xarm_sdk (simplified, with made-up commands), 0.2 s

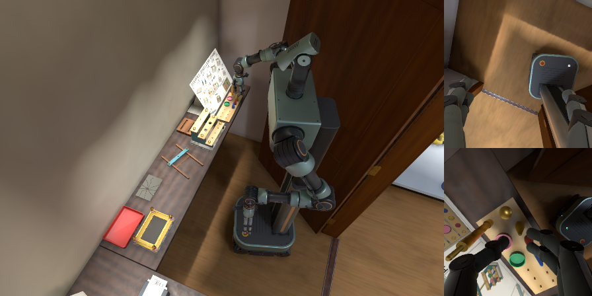R 268 -653 96, 0 0 -100, -66 75 0, 24, tips 0 -21 146, 12 20 147, -12 20 147. L 186 281 73, 0 9 -100, 3 -100 -9, 126, tips 0 75 145, 12 -74 147, -12 -74 147. Base. Camera 292 873 1513, 3 -59 -81, -100 -7 1
right.set_servo_cartesian([267.6, -653.1, 95.6, -179.8, -0.1, -138.6])
right.set_gripper_position(165)
right.move_thumb(0.0, -21.5, 145.5)
right.move_index(11.5, 20.3, 146.9)
right.move_middle(-11.5, 19.8, 146.5)
left.set_servo_cartesian([185.8, 280.7, 73.4, -174.7, -0.1, 1.5])
left.set_gripper_position(850)
left.move_thumb(0.0, 75.1, 145.4)
left.move_index(11.5, -74.1, 146.5)
left.move_middle(-11.5, -74.1, 146.5)
base.move(0.0, 0.0, 0.0)

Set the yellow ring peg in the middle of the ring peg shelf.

right.set_servo_cartesian([267.2, -652.7, 86.6, -179.8, -0.2, -138.6])
right.set_gripper_position(169)
right.move_thumb(0.0, -21.7, 145.5)
right.move_index(11.5, 20.4, 146.9)
right.move_middle(-11.5, 19.6, 146.5)
left.set_servo_cartesian([185.9, 280.9, 73.3, -174.8, -0.1, 1.5])
base.move(0.0, -0.1, 0.0)
